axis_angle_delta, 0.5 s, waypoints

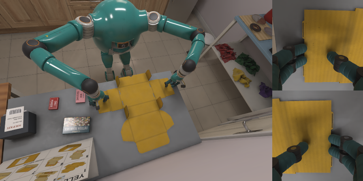R 528 -249 20, 0 9 -100, -1 -100 -9, 33, tips 0 -24 146, 12 26 147, -12 26 147. L 533 247 20, 0 -10 -99, 0 -99 10, 32, tips 0 24 146, 12 -25 147, -12 -26 147. Base. Camera 810 -226 798, -35 26 -90, 31 94 15

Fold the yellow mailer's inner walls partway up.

right position: 0.0 0.5 0.3; rotation: -0.97 0.21 -0.06 0.8; gripper: 2.9; thumb: 0.0 0.0 0.0; index: 0.0 -0.4 -0.1; middle: 0.0 -0.4 -0.1
left position: -0.1 -0.5 0.2; rotation: 0.99 -0.14 0.03 1.0; gripper: 1.8; thumb: 0.0 0.0 -0.1; index: 0.0 0.4 0.0; middle: 0.0 0.4 -0.1
base: 0.0 0.0 0.0
